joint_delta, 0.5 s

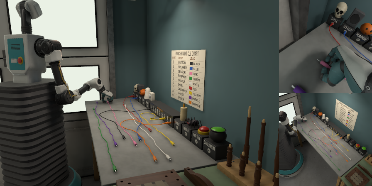R joints 1 10 105 -9 -68 52, 462 -317 1, 17 18 -97, 73 -68 0, 9, tips 18 30 106, 18 64 108, 6 43 74, -10 40 66, -22 39 59. Torso joints 327. Base. Camera -1053 -1220 419, 91 37 -19, 37 -93 -2

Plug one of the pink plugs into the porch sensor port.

R498496486495517503499t500501500i500498500m500500500r500500500l500500500 B500500500
